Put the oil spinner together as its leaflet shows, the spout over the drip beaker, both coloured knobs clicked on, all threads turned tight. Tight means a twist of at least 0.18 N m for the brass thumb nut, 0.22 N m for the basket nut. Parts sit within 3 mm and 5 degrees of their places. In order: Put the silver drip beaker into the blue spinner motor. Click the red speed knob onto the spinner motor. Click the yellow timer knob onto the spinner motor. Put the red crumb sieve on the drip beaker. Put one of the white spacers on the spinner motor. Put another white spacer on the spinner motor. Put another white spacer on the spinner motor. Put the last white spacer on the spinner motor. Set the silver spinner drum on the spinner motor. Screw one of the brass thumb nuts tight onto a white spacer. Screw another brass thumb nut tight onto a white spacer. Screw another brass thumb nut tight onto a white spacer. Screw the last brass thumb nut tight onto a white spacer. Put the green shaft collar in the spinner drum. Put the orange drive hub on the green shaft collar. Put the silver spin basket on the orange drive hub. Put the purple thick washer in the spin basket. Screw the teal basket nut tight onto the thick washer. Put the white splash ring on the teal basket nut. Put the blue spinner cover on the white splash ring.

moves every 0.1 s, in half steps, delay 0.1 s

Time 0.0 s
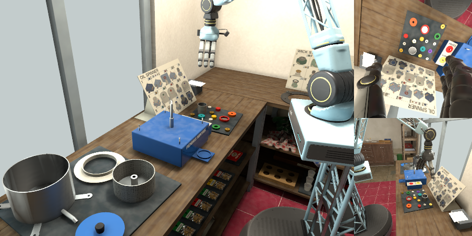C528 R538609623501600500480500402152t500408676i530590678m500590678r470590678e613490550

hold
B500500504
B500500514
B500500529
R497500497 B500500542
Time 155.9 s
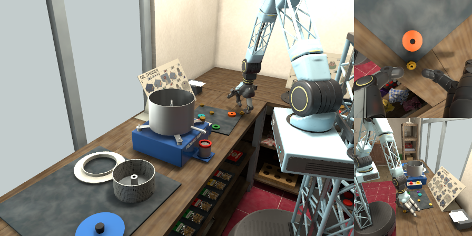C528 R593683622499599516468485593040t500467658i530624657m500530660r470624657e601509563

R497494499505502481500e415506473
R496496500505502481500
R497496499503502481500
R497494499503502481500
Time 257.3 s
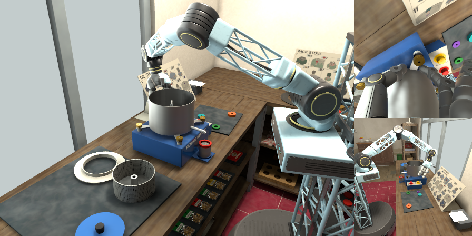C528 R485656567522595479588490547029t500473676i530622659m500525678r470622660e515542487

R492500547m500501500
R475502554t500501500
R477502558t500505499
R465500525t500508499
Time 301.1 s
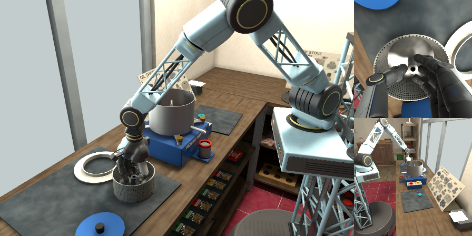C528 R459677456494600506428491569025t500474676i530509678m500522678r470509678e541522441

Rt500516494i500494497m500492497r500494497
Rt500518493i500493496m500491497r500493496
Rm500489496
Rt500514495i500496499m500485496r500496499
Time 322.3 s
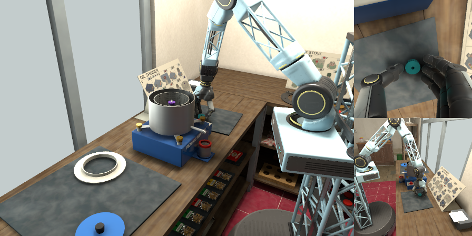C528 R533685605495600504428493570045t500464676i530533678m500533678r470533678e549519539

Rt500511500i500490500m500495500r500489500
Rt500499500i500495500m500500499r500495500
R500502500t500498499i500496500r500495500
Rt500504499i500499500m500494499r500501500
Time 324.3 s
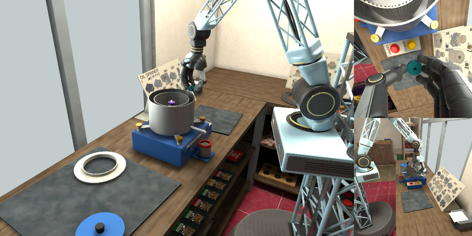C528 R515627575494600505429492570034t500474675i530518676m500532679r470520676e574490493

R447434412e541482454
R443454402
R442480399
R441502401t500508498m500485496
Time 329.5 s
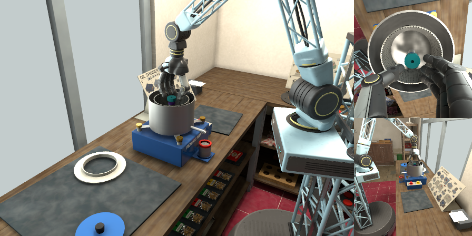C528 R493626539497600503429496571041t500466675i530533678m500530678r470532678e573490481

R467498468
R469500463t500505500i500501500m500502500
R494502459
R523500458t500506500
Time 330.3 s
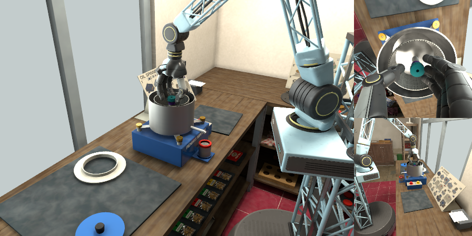C528 R494626533496600504429495570050t500466676i530532678m500540679r470533678e575489478

R510500535m500489498r500499500
R475502534i500494499m500490498
R458502513i500494499m500498500
R461502486i500498500m500502501
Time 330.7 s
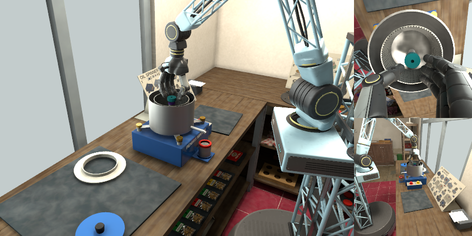C528 R494626539497600503429496571040t500466676i530533678m500529677r470532678e573490480

R465498469
R468500466m500502500
R494502459t500505499
R523500458t500505499
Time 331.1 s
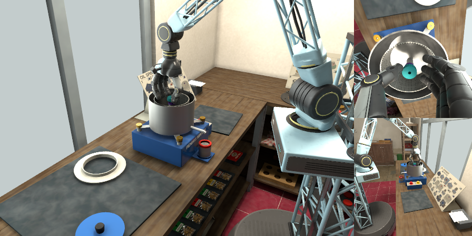C528 R487627533497600503429496571045t500464676i530532678m500532678r470532678e569492478

R538498486t500502499
R537500521
R545502540t500499500r500492498
R545500540m500491499
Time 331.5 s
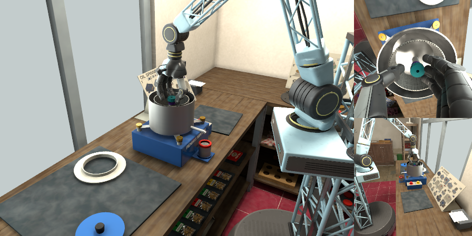C528 R494626532496600504429495570050t500467675i530532678m500540679r470533678e574489478

R511500537m500489499r500499500
R475502534m500490498
R457502512i500494498m500498499
R461500486i500498499m500501500
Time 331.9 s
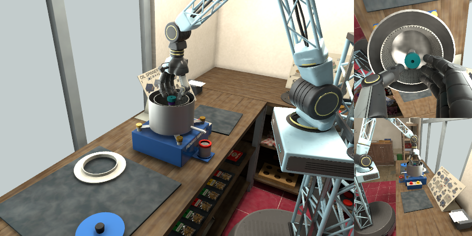C528 R494627539497600503429496571040t500466676i530533678m500529678r470532678e573490481

R465498469t500501500m500503501
R468500466t500504500i500501501e489508479
R493500457t500506499
R523500456
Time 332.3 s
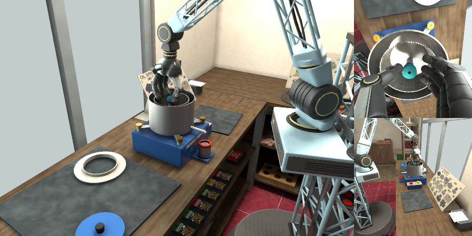C528 R488627532497600503429496571044t500465676i530532678m500532678r470532678e570492477

R538498488t500502500
R538500523r500496499
R544502538t500499500m500496499r500492498
R544502538m500491499
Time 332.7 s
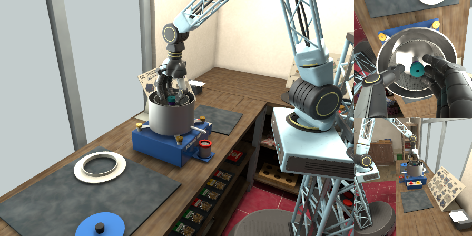C528 R495626534496600504429495570051t500466676i530532678m500540679r470533678e575489479

R511500537m500489498r500499500
R475502534i500494499m500491498
R457502512i500494498m500498499
R460500487i500498499m500501500
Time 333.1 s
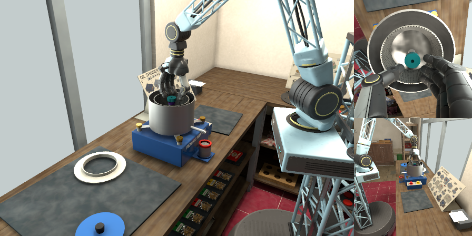C528 R493627539497600503429496571042t500465676i530532678m500529677r470532678e571491480

R465498469m500502501
R470500465t500504499i500501500
R494502459t500506499m500501500
R523500458t500506499
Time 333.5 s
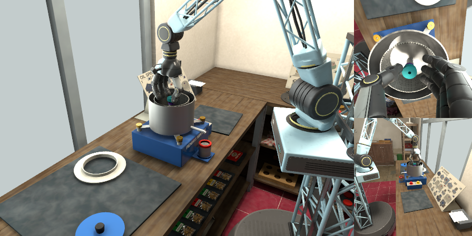C528 R488627533497600503429496571045t500464676i530532678m500532678r470532678e569492478

R538498486t500502500
R537500521
R544502538t500499500r500492498
R544500538m500491499r500497499e512494512
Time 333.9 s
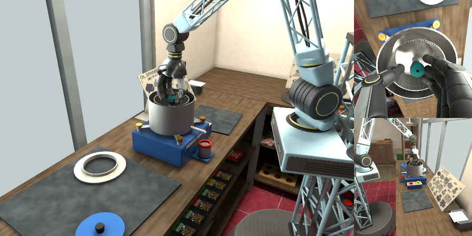C528 R494627532496600504429495570050t500467676i530532678m500540679r470533678e574490478

R511500537m500489499r500499500
R475502534i500494499m500490498
R458502513i500494500m500498500
R461500486i500498500m500501500
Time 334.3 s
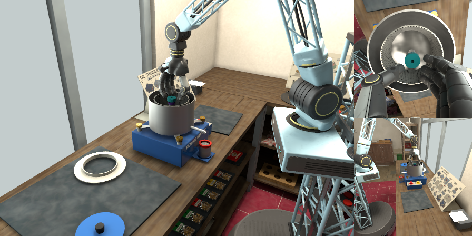C528 R494627539497600503429496571040t500466676i530533678m500529677r470532678e573490480

R465498469t500501500m500503501
R467500468t500504500
R480502483t500505499i500501500
R493500494t500506499
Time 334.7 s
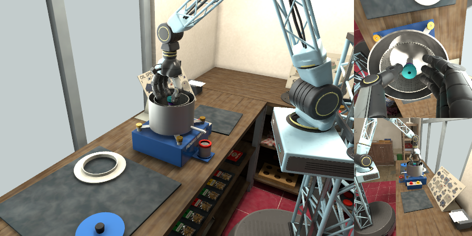C528 R487627533497600503429496571044t500464676i530532678m500532678r470532678e568492478

Rt500503500
hold
R503500497
R515500479
R529500466
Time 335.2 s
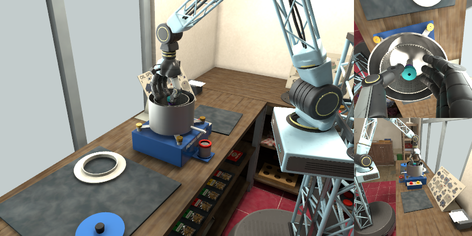C528 R487627533497600503429495571043t500466676i530532678m500532678r470532678e568492477

R537500489t500500499
R537500521t500499500
R544502538r500493499
R544502538m500492498
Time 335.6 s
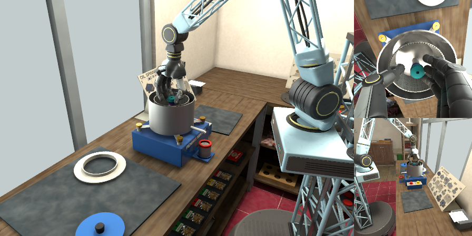C528 R494627533496600504429495570050t500467676i530532678m500540679r470533678e575489479

R509500537m500489498r500499500
R475502534i500494499m500491498
R457502512i500494499m500498500
R461500484i500498500m500501501
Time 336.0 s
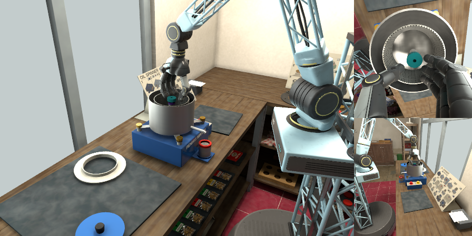C528 R495627539497600503429495571041t500466676i530534678m500530678r470532678e573490481

R465498469m500502501e483510479
R470500465t500504499
R494500459t500506499m500501500
R521500458
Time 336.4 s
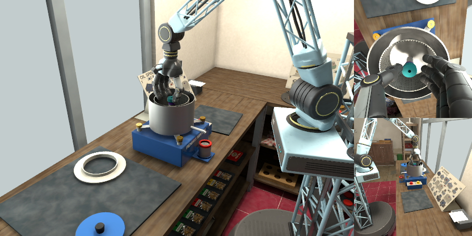C528 R488627533497600503429496571044t500464676i530532678m500531678r470532678e569492477

R536500487t500502500
R537500521t500500499r500497499
R544502538t500499500r500493498
R544502538m500492498r500497499
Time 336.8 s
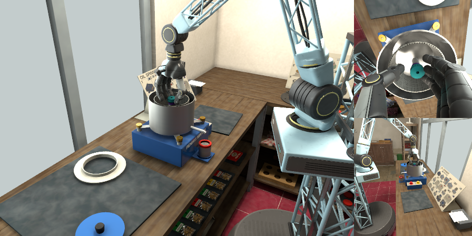C528 R493627531496600504429495570049t500467676i530532678m500539679r470534679e574490477

R510500535m500489498r500499500
R475500532m500491498
R457502512i500494499m500498500
R461502486i500498499m500502500
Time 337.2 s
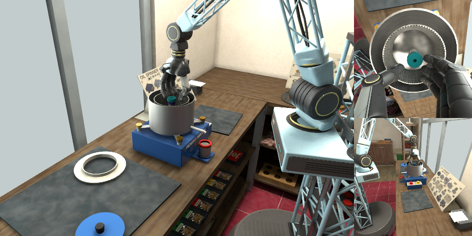C528 R495627539497600503429495571041t500466676i530533678m500530677r470532678e572490480

R468500470m500503501
R470500465t500504499i500501500
R494500459t500505499
R521500458t500505499
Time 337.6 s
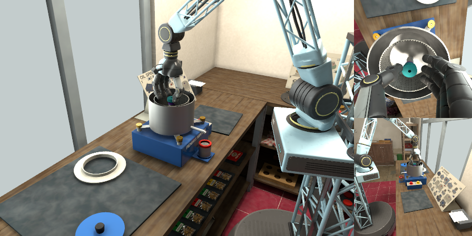C528 R488627533497600503429496571045t500464676i530532678m500532678r470532678e570492477

R536500487t500502500
R537500521
R544502538t500499500m500496499r500492499e515492511
R544500538t500499500m500491498
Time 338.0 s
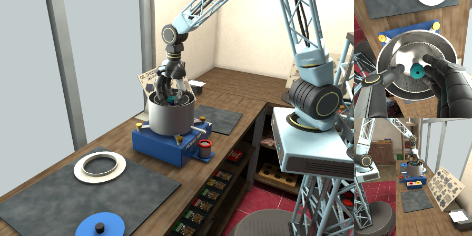C528 R493627531496600504429495570050t500466676i530532678m500539679r470534678e574490478

R508500535m500489498r500499500
R475502534i500494499m500491498
R458502513i500494499m500497500r500501500
R461500486i500498500m500501501
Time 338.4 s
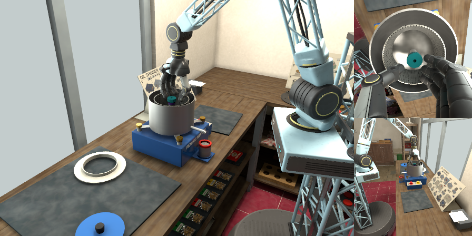C528 R495627539497600503429495571041t500466676i530534678m500530677r470531678e572490480

R467498468m500503501
R470500465t500504499
R494500459t500506499
R521500458
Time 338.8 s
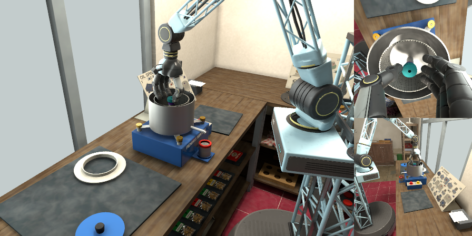C528 R487627533497600503429496571045t500464676i530532678m500532678r470532678e569492477

R536500487t500502500
R537500521
R544502538t500499500m500496499r500492498
R545502540m500491499r500496499
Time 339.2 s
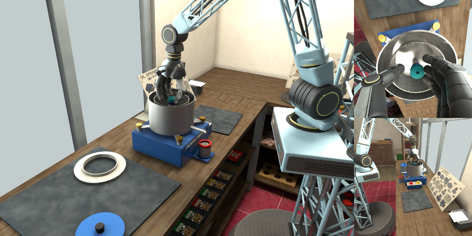C528 R493627531496600504429495570049t500467676i530532678m500539679r470535679e574490477

R511500537m500489498r500499500
R475502532m500491498
R457502512i500494499m500498500
R461500486i500499499m500502500
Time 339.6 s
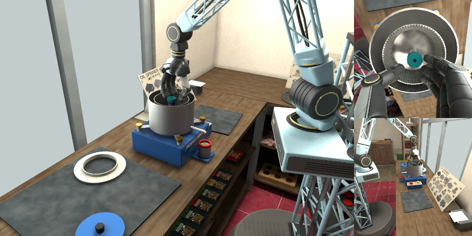C528 R494627539497600503429496571040t500466676i530533678m500529677r470532678e570491480

R468498470m500503501e483510481
R470500465t500504500i500501500
R493500457t500506499
R521500458
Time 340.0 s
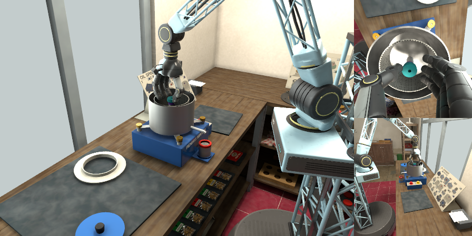C528 R488627534497600503429496571046t500462676i530532678m500532678r470532678e568492477

R537500489t500502500
R537500521
R543502536t500499500m500496499r500493498
R544502538m500491498r500497499
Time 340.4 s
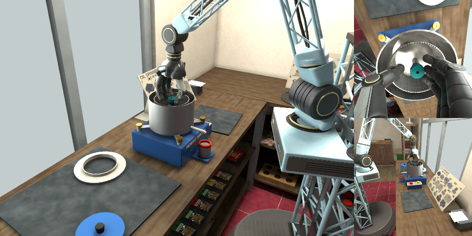C528 R493627531496600504429495570049t500467676i530532678m500539679r470534678e574490477

R509500537m500489498r500499500
R475500534i500494499m500491498
R457502512m500498500
R461502484i500498500m500501501
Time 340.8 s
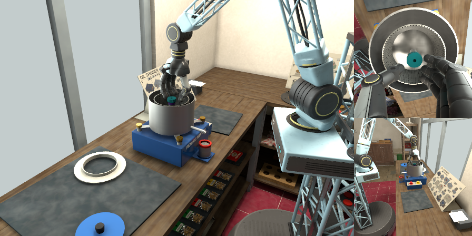C528 R494627540497600503429496571041t500466676i530533678m500530677r470532678e570491480

R467498468m500503501
R470500465t500504500
R494500459t500506500m500501500
R521500458
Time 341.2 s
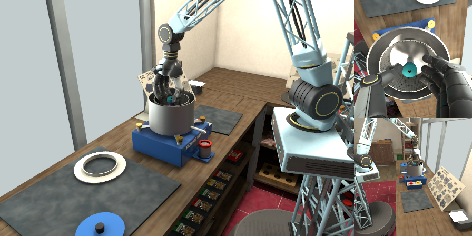C528 R488627534497600503429496571046t500463676i530532678m500532678r470532678e568492478

R537498489t500501500e528486495
R538500523
R544502538r500493499
R546502537499498498500m500492499
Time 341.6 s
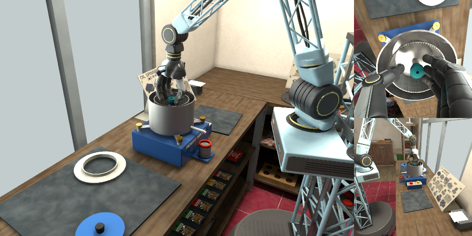C528 R493627531496600504429495570049t500466676i530532678m500539679r470534678e573490477

R515502531500482500500m500489498r500499500
R483504522499466498500m500490498
R472506505499454498500i500494499m500492499r500501500
R475504487500450500500m500499500
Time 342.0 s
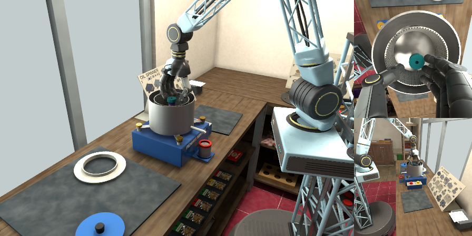C528 R496628537496600503420495560042t500466676i530534678m500531678r470531678e573490481

R487502484501462502500i500499500m500502501
R494500492500480500500m500503501
R498502496500492500500i500501500m500502500
hold
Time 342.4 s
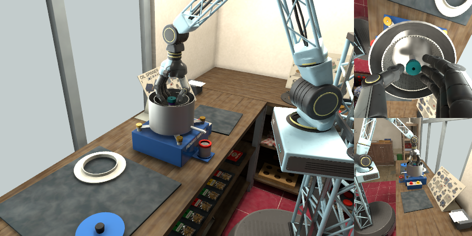C528 R492628535496600501407496536042t500466676i530531678m500531678r470532678e572490483

hold
hold
R502498499
R504498498t500502500i500498500m500498500r500498500
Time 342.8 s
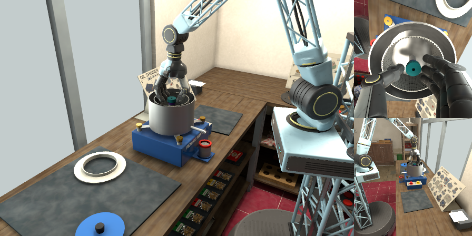C528 R492629535496600501407496536043t500466676i530532678m500532678r470532678e572490483

Rt500506500i500495500m500495500r500495500
Rt500509500i500491500m500499500r500491500
Rt500505500i500490500m500501500r500490500
Rt500502500i500495500m500501500r500495500
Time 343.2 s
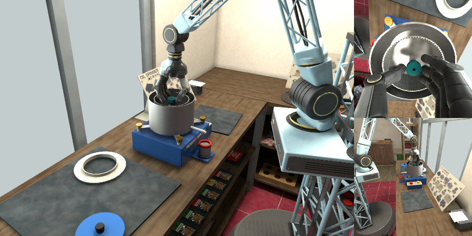C528 R492628535496600501407495536038t500471676i530526678m500532678r470526678e573490483

Ri500499500m500499500r500499500
Rt500509497i500498499m500494499r500498499
Rt500517494i500494497m500490497r500494497
R500500500500502500500t500522492i500491497m500487497r500490497
R498500501500516500500
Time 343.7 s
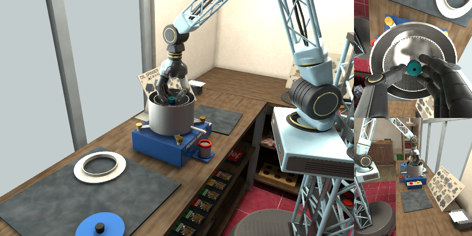C528 R493629535496600501407496536035t500474676i530521677m500532678r470521677e573490483

R497498499500530500500i500495499m500486497
R496498500500536500500m500484496
R495498498500538500500t500519493i500497500m500483496r500498500
R496498500500540500500t500519493
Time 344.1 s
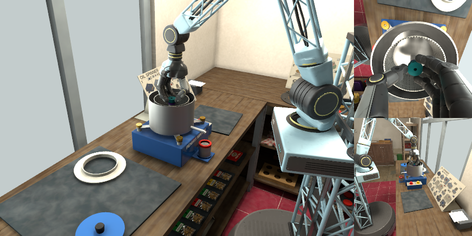C528 R493629534496600502416496554033t500476675i530513675m500533678r470513675e572490480

R496498500500540500500e488508477
R494498500500540500500m500482496
R494498500500536500500i500499499
R494498502500524500500
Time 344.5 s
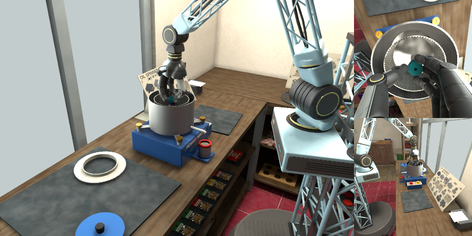C528 R493629534497600503432496573033t500477675i530511675m500533679r470511675e571491477

hold
R496500502t500518493i500501500
hold
R496500502500504500500
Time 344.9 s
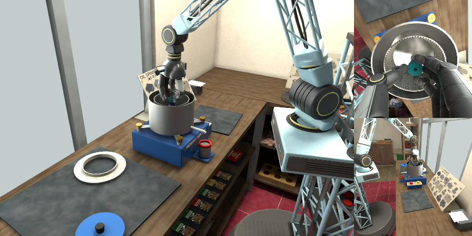C528 R493629534498600503440496580033t500477675i530511674m500533679r470511675e570492476

R496500502500514500500
R494500502500526500500
R494500502500532500500
R496500502500530500500
